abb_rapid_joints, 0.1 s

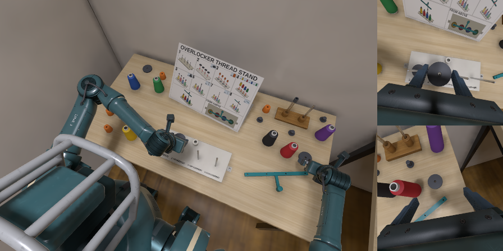R joints 69 72 -75 74 -95 54 1, 558 -534 96, 49 0 -87, 0 -100 0, 110. L joints 98 17 -95 123 -114 93 107, 391 8 174, 50 1 -87, 1 -100 -1, 57. Torso joints 374. Base. Camera 140 -215 963, 37 24 -90, 47 -88 -5
T_ROB_R: MoveAbsJ [69.4,72.1,-75.4,73.6,-95.3,53.9,1.2], vmax, fine, tool0;
T_ROB_R: g_MoveTo 110.0;
T_ROB_L: MoveAbsJ [97.7,16.6,-95.3,123.2,-114.0,92.6,107.5], vmax, fine, tool0;
T_ROB_L: g_MoveTo 57.1;
Set_torso [373.5];
Set_base [0.0,0.0,0.0];

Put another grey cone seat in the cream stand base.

T_ROB_L: MoveAbsJ [96.9,15.5,-96.0,123.1,-114.9,92.6,108.6], vmax, fine, tool0;
T_ROB_L: g_MoveTo 47.2;
